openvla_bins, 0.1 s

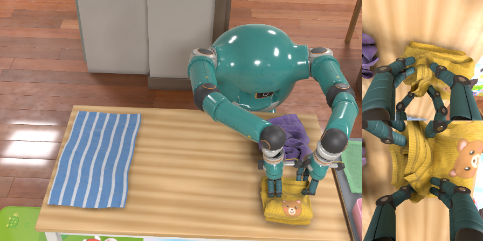R 295 212 1469, 15 69 71, -4 72 -70, 27, tips 0 -22 146, 12 23 146, -12 22 147. L 392 207 1467, -16 64 75, -2 76 -65, 29, tips 0 23 145, 12 -23 147, -12 -23 147. Base. Camera 1993, 2 -73 -68

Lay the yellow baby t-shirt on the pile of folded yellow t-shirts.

128 128 128 128 128 128 35 128 130 128 128 127 128 128 127 128 128 128 127 128 128 128 42 128 127 128 128 129 128 128 129 128 128 128 128
